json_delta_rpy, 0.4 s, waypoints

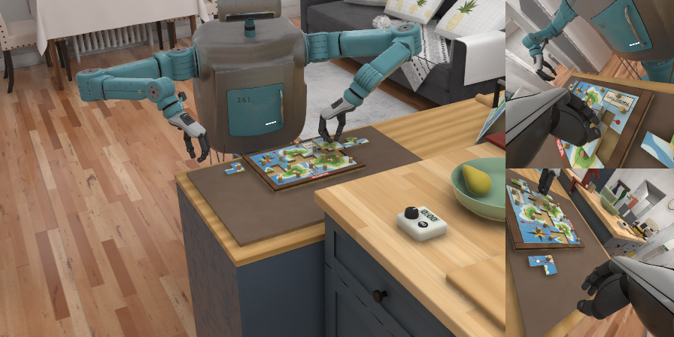R 482 -245 102, 0 1 -100, 77 64 1, 18, tips 15 30 124, 24 63 125, 6 63 125. L 447 186 79, 0 -1 -100, 16 99 -1, 5, tips 15 -36 124, 24 -56 125, 6 -56 126. Base. Camera 2191 -370 968, -87 15 -48, 20 98 -6

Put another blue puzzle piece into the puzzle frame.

{"right": {"position": {"x": 0.2, "y": -0.2, "z": -0.3}, "rotation": {"roll": -0.1, "pitch": 0.0, "yaw": 0.0}, "thumb": {"thumb_x": -0.1, "thumb_y": -0.7, "thumb_z": 0.0}, "index": {"index_x": 0.0, "index_y": -0.1, "index_z": 0.0}, "middle": {"middle_x": 0.0, "middle_y": -0.5, "middle_z": 0.0}}, "left": {"position": {"x": -3.7, "y": 12.8, "z": -20.9}, "rotation": {"roll": 0.3, "pitch": 0.3, "yaw": -0.1}, "grip": 0.00, "thumb": {"thumb_x": 0.0, "thumb_y": -3.3, "thumb_z": -0.8}, "index": {"index_x": -0.5, "index_y": 1.2, "index_z": -0.6}, "middle": {"middle_x": -0.1, "middle_y": 1.5, "middle_z": -0.7}}, "base": {"forward": -0.1, "left": 0.0, "turn_left": 0.0}}
